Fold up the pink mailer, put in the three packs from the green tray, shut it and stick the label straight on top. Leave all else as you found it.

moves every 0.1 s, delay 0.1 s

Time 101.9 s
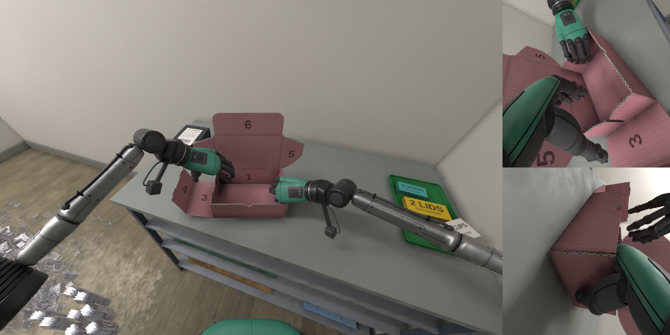C545 R528627350491572569400495492004t515532624i523551626m504552624r487551622l472551609e612575261 L472607348502596528400502499096t515511623i521398625m504395626r487396622l472399604e404583270 E500540

L470487501490501482500r500498500
L469488501491501481500
L472490501492501481500
L474492502493501481500
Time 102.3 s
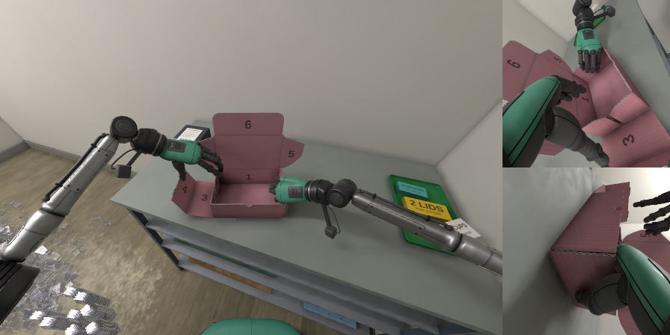C545 R528627350491572569400495492004t515532625i523551626m504552624r487551622l472551609e612575262 L461601347526595514404527499096t515512623i521395624m504394625r487393622l473398604e402583267 E500540

L478496502495500480500
L480499502497500480500
L482502502497499479500
L482502502497499480500
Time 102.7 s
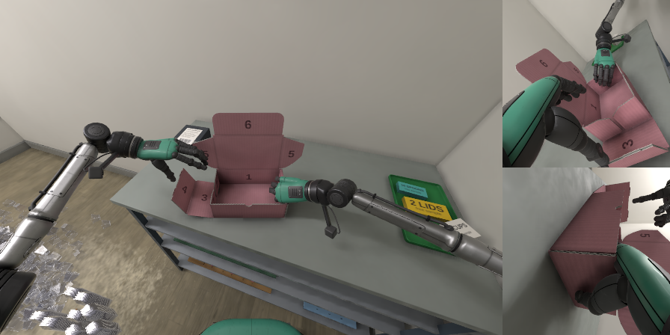C545 R528627350491572569400495492004t515532625i523551626m504552624r487551622l472551609e612575262 L453599347552585509415552497096t515512623i521395624m504394625r487393622l473398604e403586265 E500540

L483503502497499480500
L485506503498500481500
L495525502499500487500
L507544501
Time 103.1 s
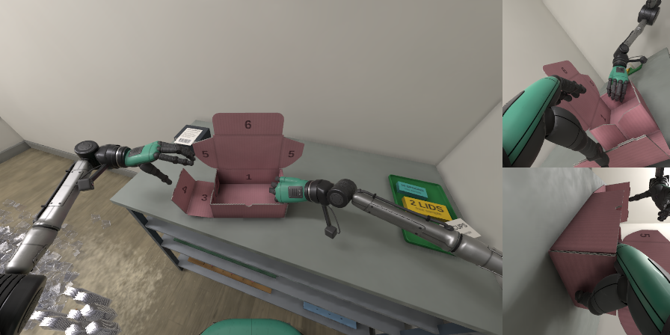C545 R528627350491572569400495492004t515532625i523551626m504552624r487551622l472551609e612575262 L447600347573568507432574495096t515512623i521395624m504394625r487393622l473398604e407589265 E500540

L520553500
L526548501
L520530501
hold
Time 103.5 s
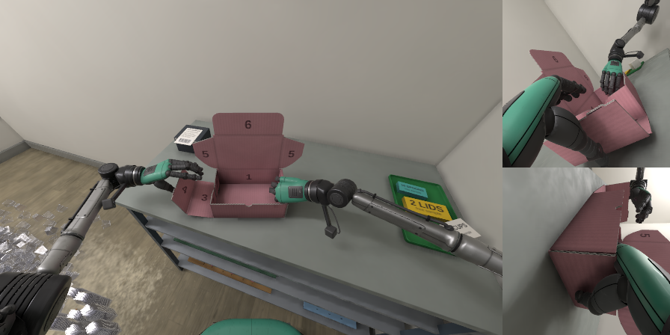C545 R528627350491572569400495492004t515532625i523551626m504552624r487551622l472551609e612575261 L454617347575566507434575494096t515512623i521395624m504394625r487393622l473398604e413592266 E500540

L501501501
hold
hold
L506499501500499499500
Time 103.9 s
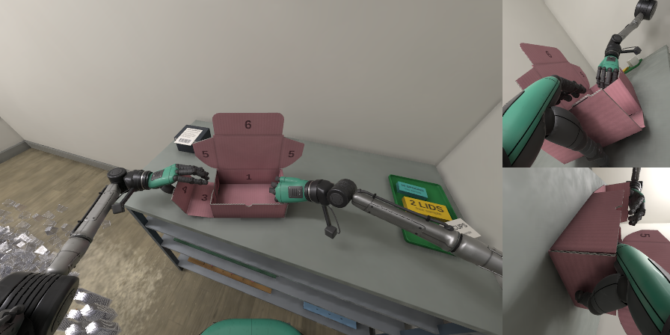C545 R528627350491572569400495492004t515532625i523551626m504552624r487551622l472551609e612575262 L456620347574567507434575495096t515512623i521395624m504394625r487393622l473398603e414593266 E500540

L512496500500498497500
L512489500500498495500
L509483500500499493500
L508480501501500491500
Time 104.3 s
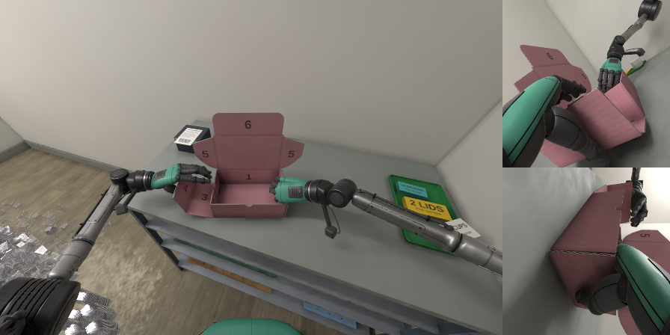C545 R528627350491572569400495492004t515532625i523551626m504552624r487551622l472551609e612575261 L459617347577563509437578493096t514514622i521395624m504394625r487393622l473398603e415595264 E500540

L510481501501500491500t501498501
L513482501501500490500e505503498
L515484501500500490500t501497501
L518487501500500492500t501496501
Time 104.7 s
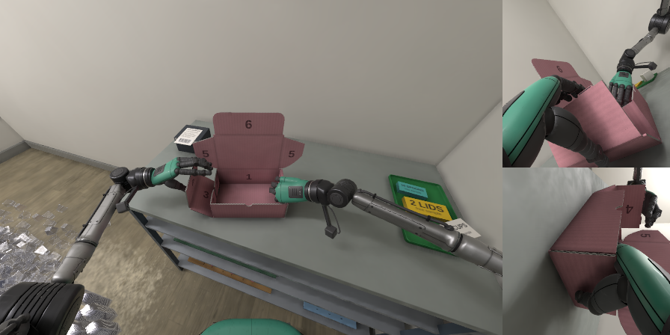C545 R528627350491572569400495492004t515532625i523551626m504552624r487551622l472551609e612575261 L463609347584553510447585494096t515514622i521395624m504394625r487393622l473397603e417596263 E500540

L520489501500500495500
L522492502t501496501
L522496502500500500500t501497501
L515499501t501499500
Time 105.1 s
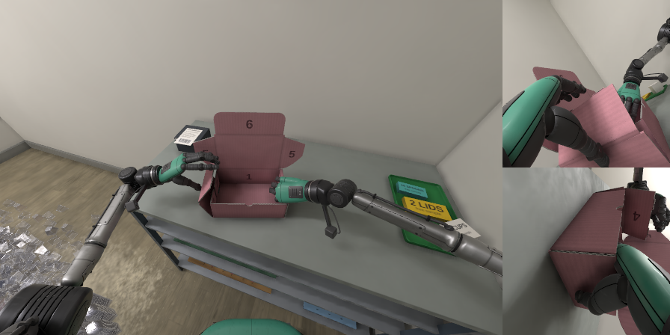C545 R528627350491572569400495492004t515532625i523551626m504552624r487551622l472551609e612575261 L470604347587548509452588495096t515513622i521395624m504394625r487393622l472397603e420598263 E500540

Lt500502499
Lt500503499
hold
L501501502
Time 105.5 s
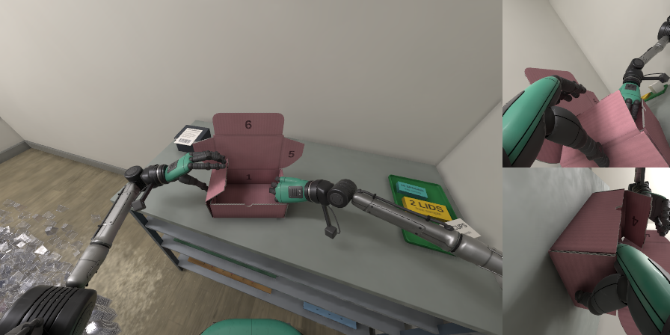C545 R528627350491572569400495492004t515532625i523551626m504552624r487551622l472551609e612575262 L474604347587548510452587495096t515516621i521395624m504394625r487393622l472397603e421598262 E500540

hold
Lt500495502i500501500m500501500r500503500l500501500
L500503501t500494503i500502501m500503501
L500504501500501500500t500493503i500503501m500504500l500502501
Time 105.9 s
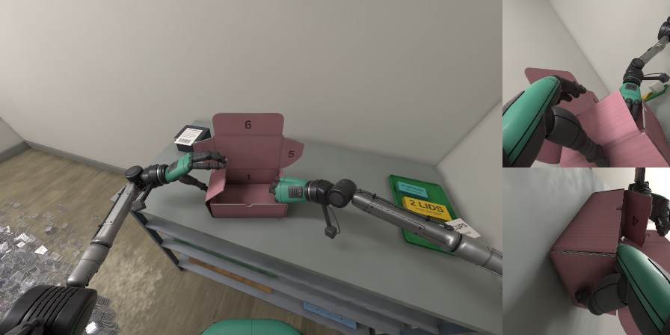C545 R528627350491572569400495492004t515532625i523551626m504552624r487551622l472551609e612575262 L474604347587548510452587495096t515514622i521398625m504395625r487396622l473400604e421598263 E500540

L500505502t500491503m500501500r500505500l499501501
L500505502500501500500t500489503i500502500m500501500
L500505502500501500500t500489503i500503501m500501501r500504500
L500504502m500502500r500502500
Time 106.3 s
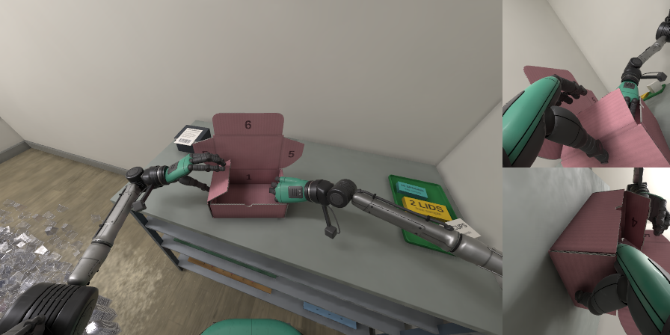C545 R528627350491572569400495492004t515532625i523551626m504552624r487551622l472551609e612575262 L473606347587549508452587495091t516505625i521400626m504397625r487400622l472401605e421598264 E500540

L500504502500501500500l500501500
L500505501t499496501m500501500
L500505501500501500500t499495500i500502500
L501505502500501501500t499494500m500501500
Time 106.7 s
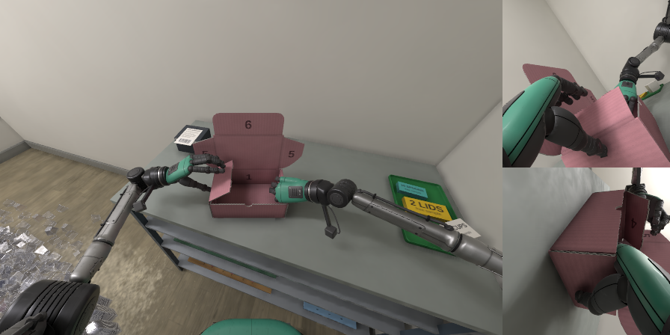C545 R528627350491572569400495492004t515532625i523551626m504552624r487551622l472551609e612575262 L473608347587549507451587496085t516500626i521402627m504398626r487401622l472402605e422598264 E500540

L502505502500501505500t500494500i500502500
L504505502501500510500t500493500i500503501m500503500r500502500l500501501
L505505502502500513500t499493500i500504500m500504500r500503500
L505506502501500514500t499500500i500501500m500502500r500503500l500502501
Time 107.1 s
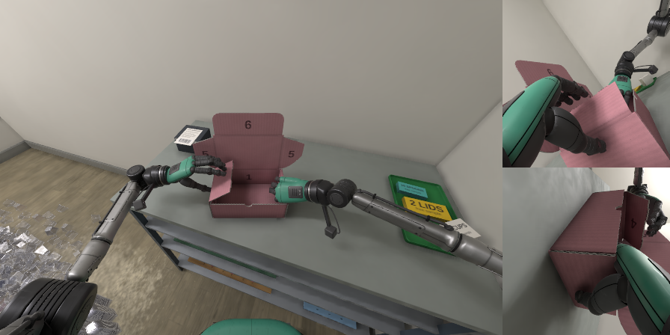C545 R528627350491572569400495492004t515532625i523551626m504552624r487551622l472551609e612575262 L473609347582557507444582497077t516495626i521404627m504400625r487402622l472402606e421597265 E500540

L504507503501500514500t499503499i500499499
L504507503500499515500t499502499i500499499m500501500r500503500l500502501
L503507503500499515500
L503506502500499515500t500497500i500502500m500502500l500502501
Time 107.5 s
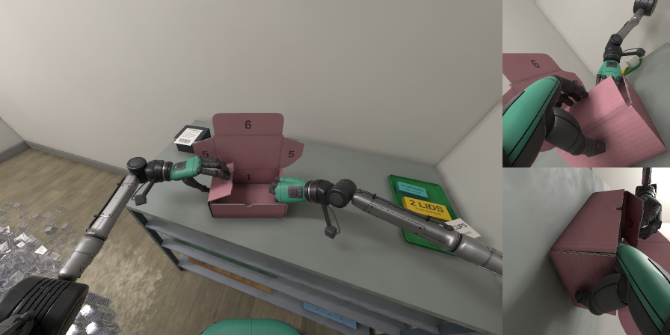C545 R528627350491572569400495492004t515532625i523551626m504552624r487551622l472551609e612575262 L474613347567574508426568497076t515495625i521406626m504403625r488406622l472405607e416595265 E500540

L503506503501499517500t500495500i500504500m500503500r500503500l500503501
L504507503501499519500t500494500i500505500m500504500
L505507503501499520500t500493500i500505500r500503500l500502501e488490505
L505507503501498520500t500496500m500503500r500503500l500502501
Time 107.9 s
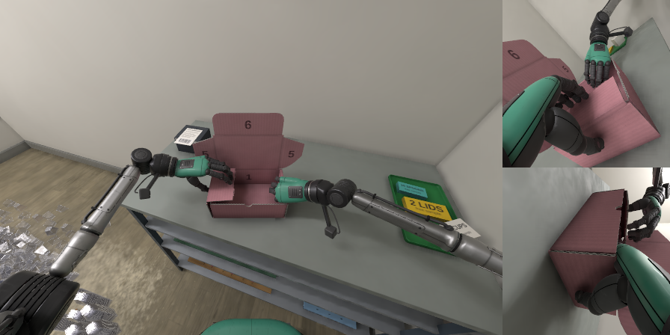C545 R528627350491572569400495492004t515532625i523551626m504552624r487551622l472551609e612575262 L475616348550586510414550497068t516491625i521409626m504406625r488409622l472408608e414593266 E500540

L504508503501498520500t500498500m500503500r500504500l500504501
L503509504501498520500i499503500m500503500r500504500
L503509503501498520500t500499499m500503500r500503500l500503500
L503509503501498519500t500498499i500503500r500503500l500502500
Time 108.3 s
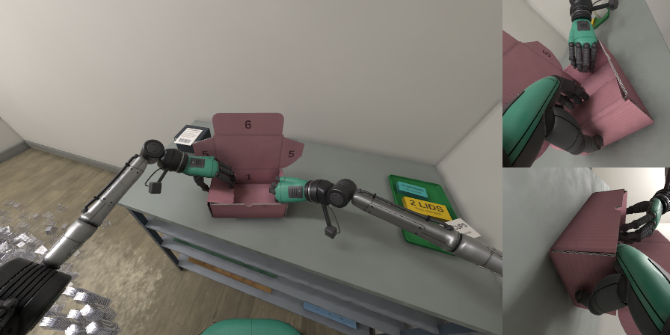C545 R528627350491572569400495492004t515532625i523551626m504552624r487551622l472551609e612575262 L475619349520597513402521495062t516488625i521412626m504410625r488413622l472412609e410588270 E500540

L502509503502498516500t500497499i500504500m500503500r500503500l500502500
L500510504502498512500t500496500i500505500m500504500r500504500l500503500
L500509504503499510500m500504500r500504500l500504500
L499509503503499509500t500496500i500505500m500504500r500504500l500504500
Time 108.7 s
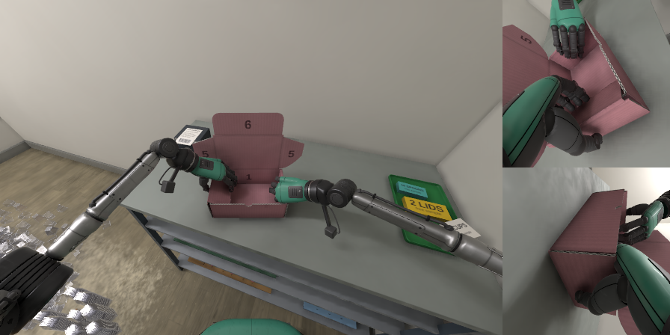C545 R528627350491572569400495492004t515532625i523551626m504552624r487551622l472551609e612575262 L475622350503599515400505493055t516484624i521415626m504413625r488417622l472415609e411587272 E500540

L499509503502499508500t500496499i500505499m500504499r500504500l500504500
L498509503502498507500i500505499m500504499r500504500l500503500
L498508503502499507500t500496500i500505500m500504500r500504500l500504500
L498507503502499506500t500497500i500505500m500504500r500504500
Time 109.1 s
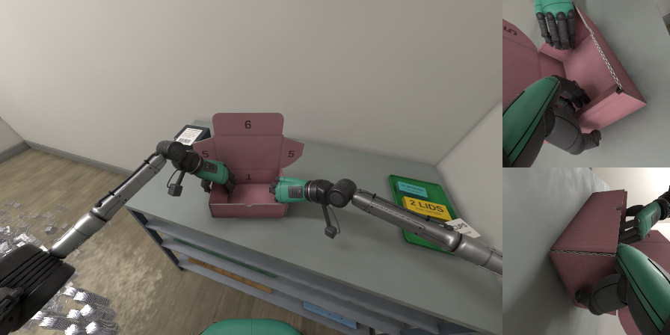C545 R528627350491572569400495492004t515532625i523551626m504552624r487551622l472551609e612575262 L474626351491598519401493491045t516480624i521420625m504418625r488422622l472420609e411586273 E500540

L498506502502499504500t500497500l500503500
L498504501t500496500i500505500m500503500r500503500l500503500
L497504501501500500500m500503500r500503500l500503500
L496503502501500500500t500497500i500505500r500501500l500503500
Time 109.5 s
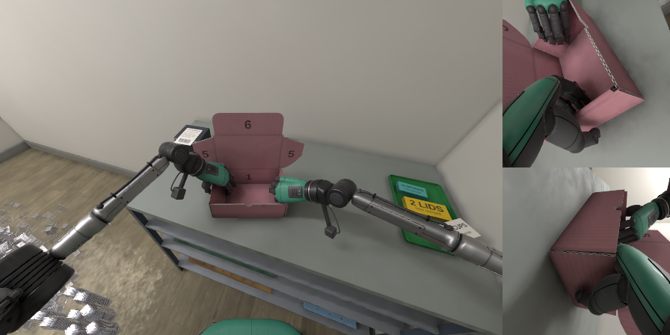C545 R527627350491572569400495492004t515532625i523551626m504552624r487551622l472551609e612575262 L473627351488597521401490490038t516475624i521423625m504422625r488425622l472424609e411587272 E500540

L496503501502500500500t500497499i500505499m500503500r500501500l500503500
L496503501m500503500r500501500
hold
L497502502
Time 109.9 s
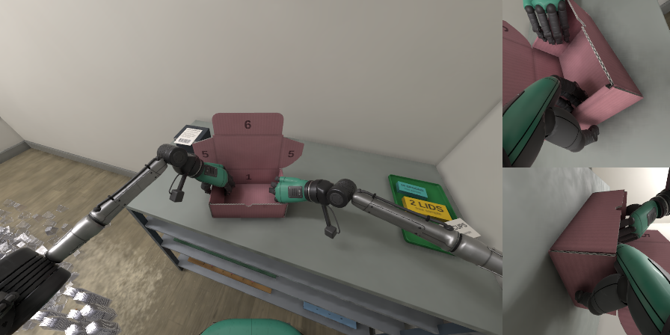C545 R527627350491572569400495492004t515532625i523551626m504552624r487551622l472551609e612575262 L472627351488597523401490490034t516473623i521424625m504423625r488425622l472427609e410587271 E500540

hold
L497502501502500500500
L497501501508503498500i499505500
L496501500514505496500
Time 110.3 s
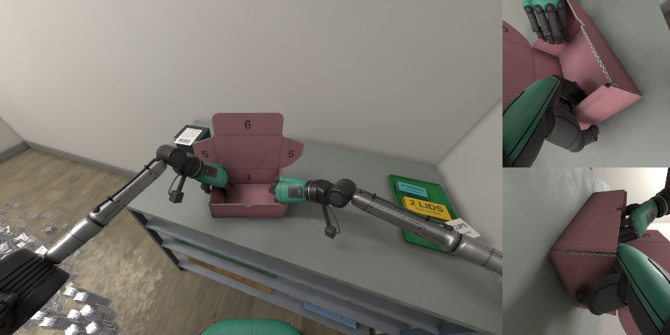C545 R527627350491572569400495492004t515532625i523551626m504552624r487551622l472551609e612575262 L472627351489596525401491490034t516472623i522424625m504423625r488425622l472427609e409587271 E500540

L496501499518507495500
L496501499519507495500r500501500
L496500500519507495500r500501500
L497500500519507495500t500499500r500501500
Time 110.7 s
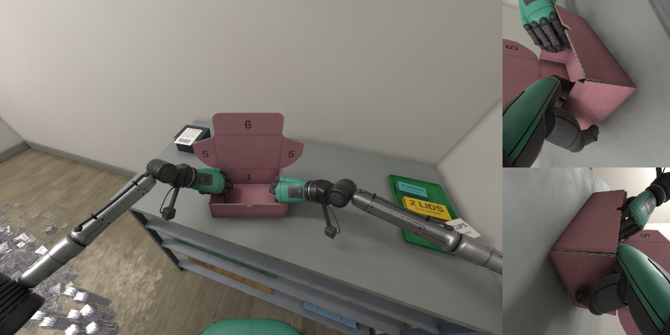C545 R527627350491572569400495492004t515532625i523551626m504552624r487551622l472551609e612575262 L472627351500586551400500500034t516472623i521423626m504424625r488427622l472427609e403588260 E500540

L497500500520507495500t500497500i500508499m500503500r500502500l501501500
L497501500518506495500t500496500i500509499
L497501501511504497500t500495499i500509499m500503499l500502500
L497502501505502499500t500494499i500510499m500503500r500502499l500503500
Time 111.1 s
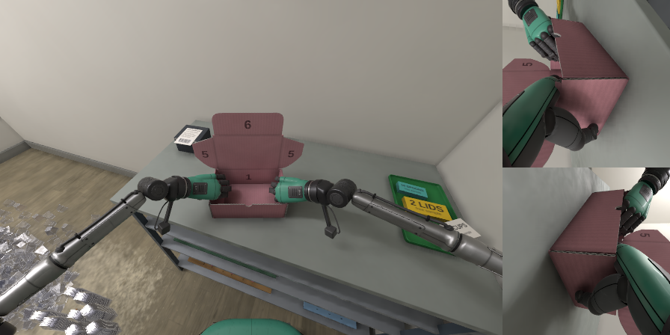C545 R527627350491572569400495492004t515532625i523551626m504552624r487551622l472552609e612575262 L472626351509573568400505508028t516469623i521425625m504427625r488428622l473428609e400589254 E500540

Lt500493498i499510498m500504499l500503500
Lt500493498i499511498
Lt500492498i499512498m500503499r500501500l500502500
L497504501t500492498
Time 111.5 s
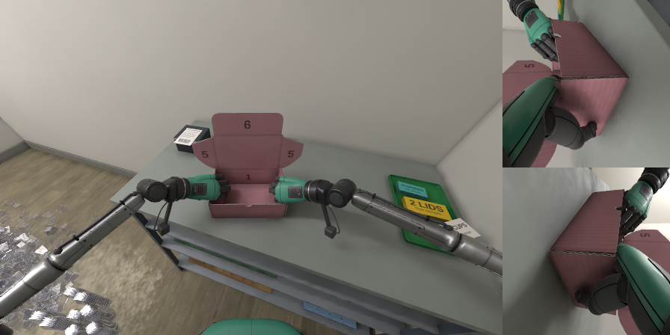C545 R527627350491572569400495492004t515532625i523551626m504552624r487551622l472552609e612575262 L472626351509572568400505508022t516466622i521427625m504430624r488430621l473431609e399589253 E500540

L498506501t501491498i500512498m500503500
L499508501t501490497i500513497m500504499r500501500l500502500
L499510501t500494498i500510498m500503500
L499512501t500496499i499508499m500501500
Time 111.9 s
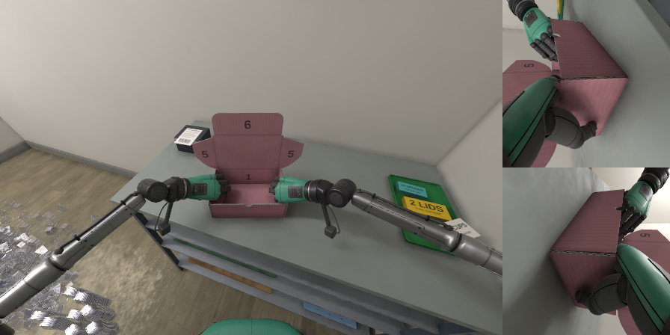C545 R527627350491572569400495492004t515532625i523551626m504552624r487551622l472552609e612575262 L472626351509572568400505508020t516465622i522429625m504432624r488431621l472433609e399589253 E500540

L500514501t500498500i499507499
L500515501t500499500i499506499
L500517501t501500500i500505499m500499500
L500518501i500504499r500499500
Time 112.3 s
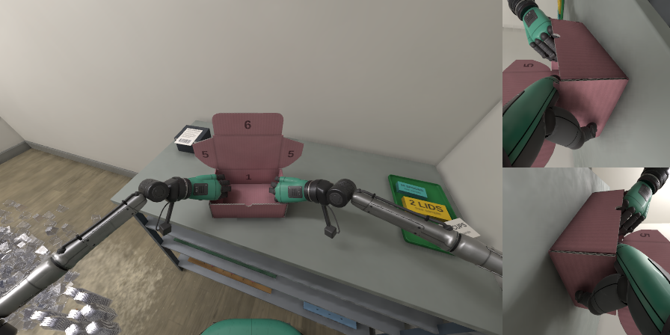C545 R527627351491572569400495492004t515532625i523551626m504552624r487551622l472552609e611575262 L473627352509573568400505508022t515468623i521431625m504432624r488431621l472433609e400589254 E500540

Lt501499500
Ll500501500
hold
hold
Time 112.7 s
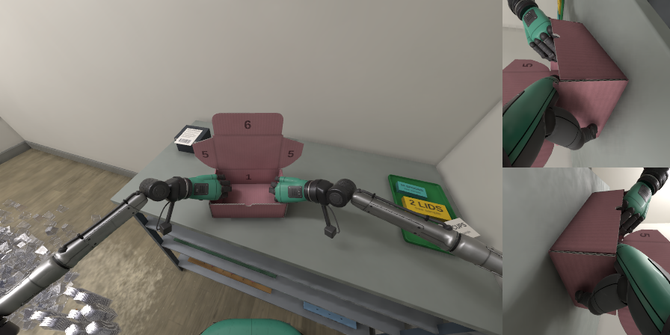C545 R527627351491572569400495492004t515532625i523551626m504552624r487551622l472552609e611575262 L473627352509574567400505508022t515470624i521433625m504431625r488430621l472434609e400589254 E500540

Lt501498500i500501500
Lt502489497i500506499m500503500
Lt503476491i500513496m500506498r500502500
Lt504469487i500516495m500508498r500503500
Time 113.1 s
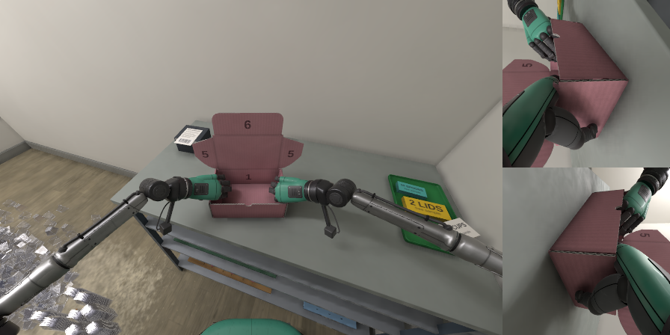C545 R527627351491572569400495492004t515532625i523551626m504552624r487551622l472552609e611575262 L473627352509574566400505507018t515468623i521436624m504434624r488431621l472434609e400589254 E500540

Lt504470486i499514495
Lt504468485i499514495m500505498r500503499l500502500
Lt505468485i499514495m500504499r500503499
Lt505467484i500515495m500504499r500503499l500503500
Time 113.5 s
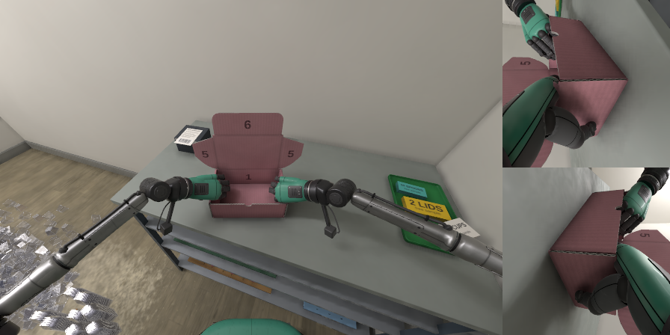C545 R527627351491572569400495492004t515532625i523551626m504552624r487551622l472552609e611575262 L472627352506575566400504505010t514465623i521440623m504440622r488435620l472436609e400589254 E500540

Lt505466483m500504499r500502500
Lt505470485i499512495m500502499
L501517500t503477490i499508497m500500501
L501518500t502484495i499504499m500498501r500499501
Lt502489496i500502499m500497501
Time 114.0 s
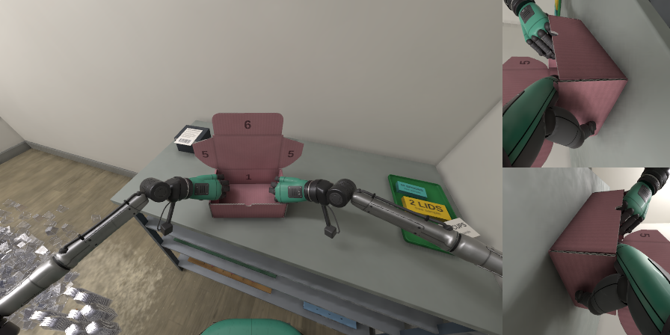C545 R527627351491572569400495492004t515532625i523551626m504552624r487551622l472552609e611575262 L472627352506574567400503505009t514465623i521441624m504441623r488436620l472438609e400589254 E500540

Lt502491498i499500500m500496501
Lt502493498i500499500
Lt502495499i500499500m500497501
Lt502495499i500499500
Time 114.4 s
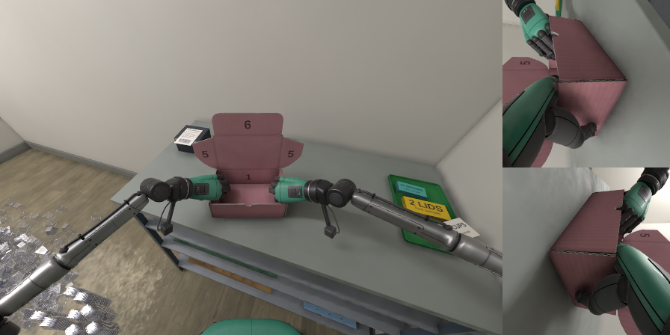C545 R527627351491572569400495493004t515532625i523551626m504552624r487551622l472552609e611575262 L472627352507574566400504506014t514467624i521439624m504437624r488435621l472438609e400589254 E500540

Lt501496499
hold
Lt501496499i501500500
hold
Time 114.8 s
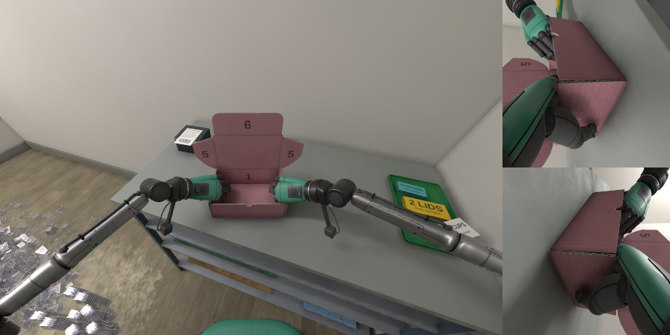C545 R527627351491572569400495493004t515532625i523551626m504552624r487551622l472552609e611575262 L472627352508574566400505506017t514469624i520437624m504436624r488435621l472438609e400589254 E500540

Lt502491498i500503500m500501500
L499517501t503478492i499510497m500504498r500502500
Lt505465484i499517494m500508497r500504499
Lt506463482i499516493m500508497r500504499
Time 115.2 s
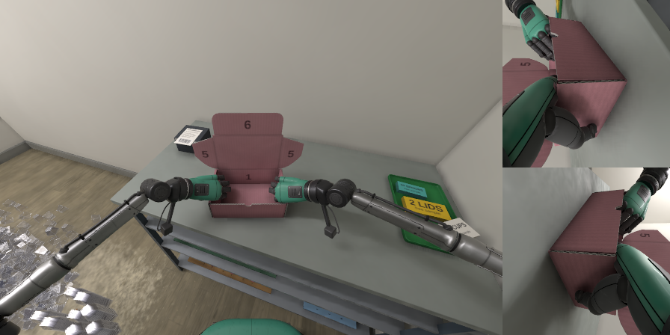C545 R527627351491572569400495493004t515532625i523551626m504552624r487551622l472552609e611575262 L472628352507574567400504506013t514467623i521441624m504438624r488436621l472438609e400590254 E500540

Lt506464482i500514494r500504499
Lt506464482m500504499l500501500
Lr500502500
Lr500502500
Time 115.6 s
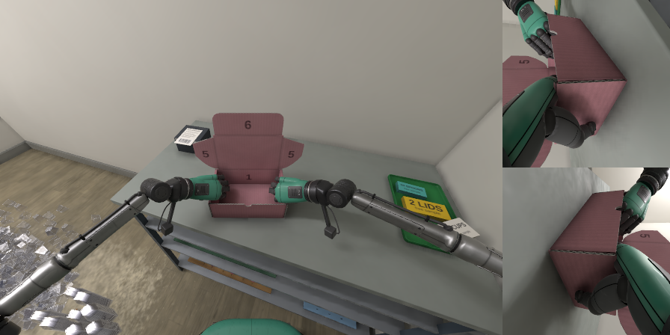C545 R527627350492572569400495493004t515532625i523551626m504552624r487551622l472552609e611575262 L472628352506574567400503505008t514465623i522442623m504442622r488441620l472438609e400590255 E500540

hold
Lr500502500
L501514500r500502500
L500509499
L500505499r500502499
L500501500i498512495r500502499
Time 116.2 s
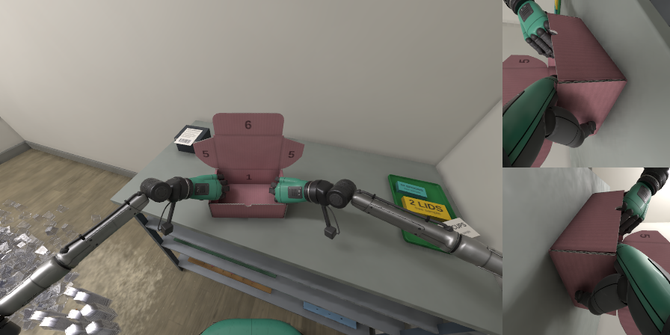C545 R527627350492572569400495493004t515532625i523551626m504552624r487551622l472551609e612575262 L472627352505574567400503505004t514464623i522445623m504444622r488443620l472439609e400589254 E500540

L500500500
hold
hold
Lt505464481i499516493m500506498l500504500
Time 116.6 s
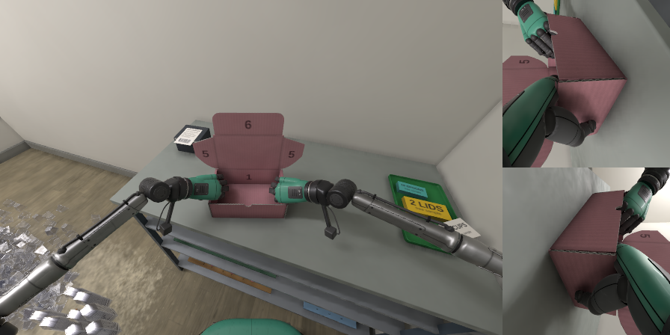C545 R527627350492572569400495493004t515532625i523551626m504552624r487551622l472551609e612575261 L472627352506574567400503505004t515463623i520444623m504443622r488444620l472439609e400589254 E500540

hold
hold
Lt504463480
Lr500501500
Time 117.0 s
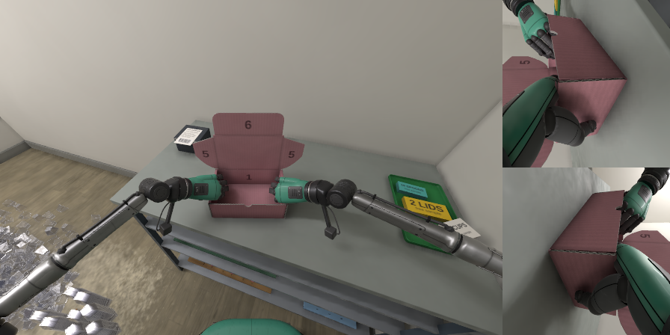C545 R527627350492572569400495493004t515532625i523551626m504552624r487551622l472551609e612575261 L472627351506574567400503506004t515463623i517445623m504444623r488444620l472442609e400589254 E500540

hold
Lt503467484i503513495m501503499
L501503500t501473488i503510496m501502499
L501505500t500478491i503507497m500501500r500500501
L500508500t499481493i501505498m499500500r500499501
